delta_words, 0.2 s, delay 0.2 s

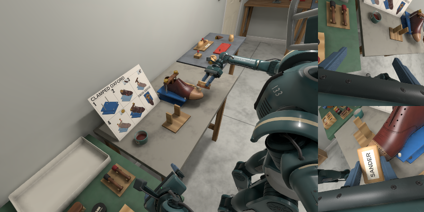R 241 653 922, -65 56 -51, -45 25 86, 43. L -43 557 252, -17 68 71, 75 -38 55, 110. Base. Camera 1634, -6 66 74, 100 9 0

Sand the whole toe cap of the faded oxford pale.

R right 7 down 2 away 13 tipnear 24 cw 29 tipright 16 close 10 B500500500
